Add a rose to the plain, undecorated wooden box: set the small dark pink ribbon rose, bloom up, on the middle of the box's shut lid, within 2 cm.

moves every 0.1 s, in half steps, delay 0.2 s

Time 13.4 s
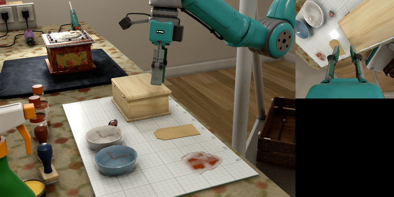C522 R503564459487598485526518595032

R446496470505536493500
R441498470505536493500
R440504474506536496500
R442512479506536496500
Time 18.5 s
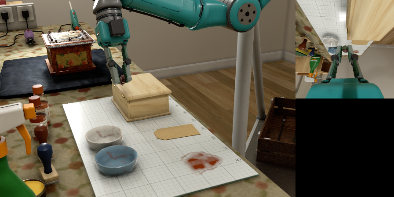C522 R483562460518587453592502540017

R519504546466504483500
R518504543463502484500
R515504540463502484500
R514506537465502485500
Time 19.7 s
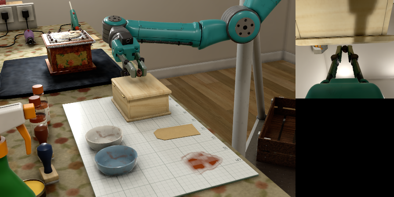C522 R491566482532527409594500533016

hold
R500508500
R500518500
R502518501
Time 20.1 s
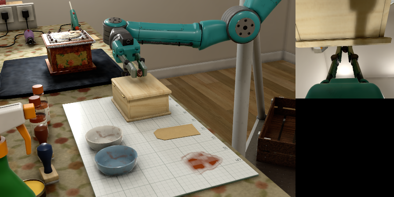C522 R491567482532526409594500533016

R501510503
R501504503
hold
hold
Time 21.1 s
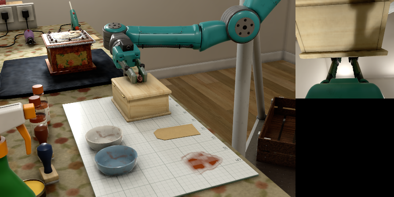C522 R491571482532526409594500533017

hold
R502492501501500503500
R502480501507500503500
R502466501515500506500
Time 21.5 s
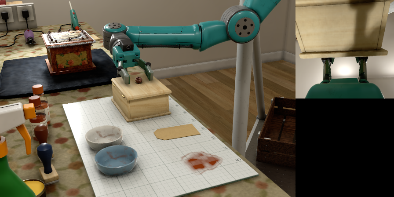C522 R491571482532526409594500533054

R502452501520500509500
R502446501523500508500
R501444503525500509500
R501450503523500508500
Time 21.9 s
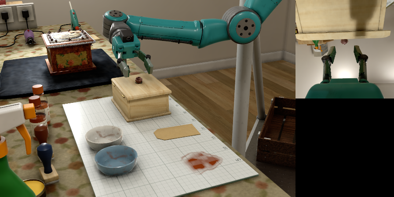C522 R491564482530536412594500533054

R502462501515500505500
R502478501507500503500
R502490501
hold
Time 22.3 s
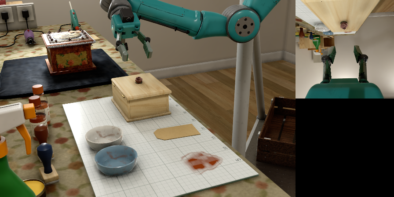C522 R491554483528551419595500532054

R502496501500498500500
hold
R502498501500500500500
hold
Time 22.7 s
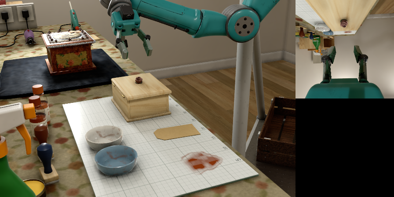C522 R491553483528553420594500533054

hold
hold
hold
hold
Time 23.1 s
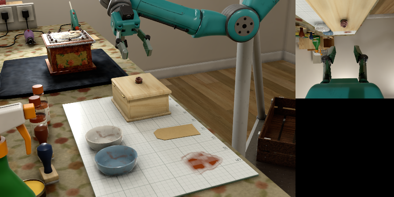C522 R491554483528553420594500533054

hold
hold
hold
hold
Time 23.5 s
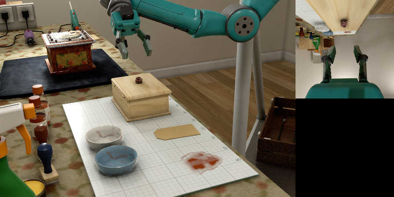C522 R491553483528553420594500533054

hold
hold
hold
hold
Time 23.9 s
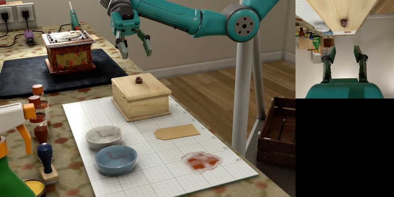C522 R491553483528553420594500533054

done
